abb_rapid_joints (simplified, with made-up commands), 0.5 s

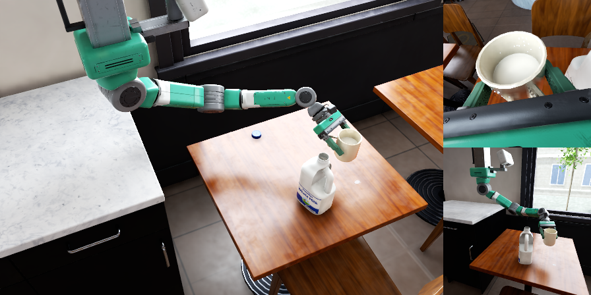R joints -12 56 54 61 -84 -51 -132, 676 -318 927, 31 -82 -48, -94 -35 -1, 80. Torso joints 114. Base. Camera -102 -1068 1969, 26 64 -72, 92 -40 -3
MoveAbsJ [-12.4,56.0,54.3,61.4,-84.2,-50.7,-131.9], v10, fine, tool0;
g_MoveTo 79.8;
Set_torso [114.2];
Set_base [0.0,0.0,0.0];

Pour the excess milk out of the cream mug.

MoveAbsJ [-15.8,56.4,58.7,76.0,-76.9,-50.1,-135.7], v150, fine, tool0;
g_MoveTo 69.6;
Set_base [-0.1,0.0,0.0];
